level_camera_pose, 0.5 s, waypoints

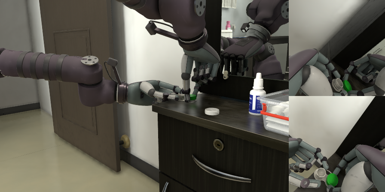R 117 149 672, -8 99 12, 62 -4 79, 13, tips 15 22 140, 15 61 140, 7 38 66, -9 37 57, -23 36 52. L 88 155 695, 79 12 -61, -61 0 -79, 16, tips 15 -19 139, 15 -65 140, 6 -35 79, -9 -32 70, -22 -31 62. Camera 789, -1 21 98, 100 4 0
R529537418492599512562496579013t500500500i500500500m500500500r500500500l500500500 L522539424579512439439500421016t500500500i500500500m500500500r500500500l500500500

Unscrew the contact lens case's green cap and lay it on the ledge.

R530537418492599512561496579000t501512498i501489497l500499500 Li500499499r500500499l500500499
